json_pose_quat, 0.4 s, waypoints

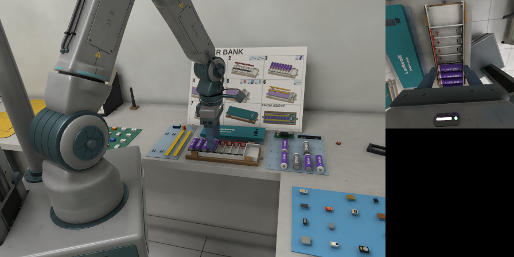R 397 244 56, 0 0 -100, -46 -89 0, 69. Base. Camera 221 -529 501, 13 88 -46, 98 -19 -8
{"arm": {"position": [0.397, 0.244, 0.056], "rotation": [0.001, 0.971, -0.239, 0.001], "gripper": 0.069}, "base": [0.000, 0.000, 0.000]}

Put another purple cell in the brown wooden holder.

{"arm": {"position": [0.514, 0.173, 0.066]}}
